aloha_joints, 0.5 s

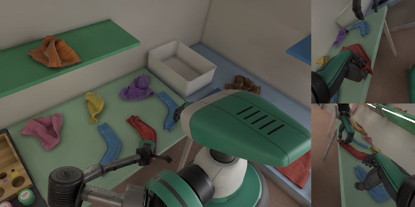R joints -25 56 25 128 99 -55 -50, 380 -243 74, 16 28 -95, 50 80 32, 71, tips 15 4 124, 21 89 125, 4 89 125, -13 90 122, -27 91 108. L joints 102 43 -123 134 26 -43 71, 356 6 16, 4 -6 -100, -65 76 -7, 15, tips 15 -33 123, 21 -63 125, 4 -65 125, -12 -60 122, -28 -62 109. Torso joints 214. Base. Camera -58 438 1015, 48 -50 -72, -65 -76 9
[1.782, 0.757, -2.154, 2.334, 0.453, -0.748, 1.237, 0.16, 0.015, -0.033, 0.123, 0.021, -0.063, 0.125, 0.004, -0.065, 0.125, -0.012, -0.060, 0.122, -0.028, -0.062, 0.109, -0.437, 0.969, 0.431, 2.231, 1.731, -0.965, -0.872, 0.74, 0.015, 0.004, 0.124, 0.021, 0.089, 0.125, 0.004, 0.089, 0.125, -0.013, 0.090, 0.122, -0.027, 0.091, 0.108, 0.214, 0.000, 0.000, 0.000]

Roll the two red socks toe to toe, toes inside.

[1.750, 0.775, -2.151, 2.389, 0.408, -0.812, 1.268, 0.17, 0.016, -0.033, 0.124, 0.021, -0.063, 0.125, 0.004, -0.065, 0.125, -0.012, -0.060, 0.122, -0.028, -0.062, 0.109, -0.437, 0.970, 0.431, 2.230, 1.731, -0.965, -0.872, 0.73, 0.015, 0.003, 0.124, 0.021, 0.089, 0.125, 0.004, 0.090, 0.125, -0.013, 0.090, 0.122, -0.027, 0.092, 0.109, 0.213, 0.000, 0.000, 0.000]
